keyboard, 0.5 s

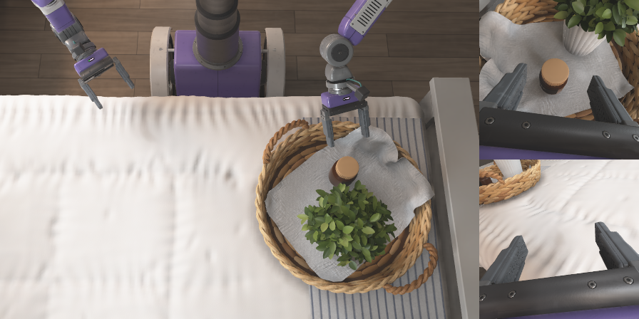R -308 1296 624, 59 26 -77, -79 0 -61, 94. L 310 1203 470, 22 64 -73, -96 0 -29, 84. Camera 1399, 3 95 32, 100 -3 0

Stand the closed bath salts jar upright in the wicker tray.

L> a2 r12 w8
